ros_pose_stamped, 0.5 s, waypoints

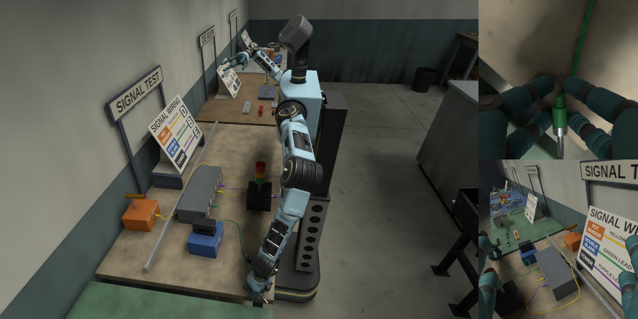R 396 -368 542, 37 91 -16, 89 -40 -21, 112, tips 19 -66 131, 19 66 131, -19 66 131, -19 -66 131. L 144 586 19, 12 -12 -99, -70 -71 0, 7, tips 19 12 131, 19 -11 131, -19 -12 131, -19 16 132. Base. Camera 99 1082 973, 15 -79 -59, -98 -17 -3
right_pose: {position: {x: 0.3965, y: -0.3678, z: 0.5425}, orientation: {x: -0.674, y: -0.356, z: -0.494, w: 0.418}}
right_gripper: {position: 0.1117}
right_thumb: {thumb_x: 0.0186, thumb_y: -0.0659, thumb_z: 0.1312}
right_index: {index_x: 0.0186, index_y: 0.0657, index_z: 0.1312}
right_middle: {middle_x: -0.0186, middle_y: 0.0657, middle_z: 0.1312}
right_ring: {ring_x: -0.0186, ring_y: -0.0657, ring_z: 0.1312}
left_pose: {position: {x: 0.1444, y: 0.5858, z: 0.0189}, orientation: {x: 0.921, y: -0.379, z: 0.078, w: 0.034}}
left_gripper: {position: 0.0070}
left_thumb: {thumb_x: 0.0185, thumb_y: 0.0121, thumb_z: 0.1308}
left_index: {index_x: 0.0186, index_y: -0.0112, index_z: 0.1311}
left_middle: {middle_x: -0.0186, middle_y: -0.0125, middle_z: 0.1314}
left_ring: {ring_x: -0.0186, ring_y: 0.0160, ring_z: 0.1316}
base: {forward: 0.0000, left: 0.0000, turn_left: 0.000}

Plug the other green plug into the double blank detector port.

right_pose: {position: {x: 0.3970, y: -0.3665, z: 0.5428}, orientation: {x: -0.675, y: -0.356, z: -0.494, w: 0.417}}
left_pose: {position: {x: 0.1452, y: 0.5857, z: 0.0172}, orientation: {x: 0.921, y: -0.380, z: 0.081, w: 0.033}}
left_gripper: {position: 0.0000}
left_thumb: {thumb_x: 0.0185, thumb_y: 0.0056, thumb_z: 0.1308}
left_index: {index_x: 0.0186, index_y: -0.0060, index_z: 0.1311}
left_middle: {middle_x: -0.0186, middle_y: -0.0095, middle_z: 0.1306}
left_ring: {ring_x: -0.0186, ring_y: 0.0148, ring_z: 0.1309}
base: {forward: 0.0002, left: 0.0000, turn_left: -0.001}
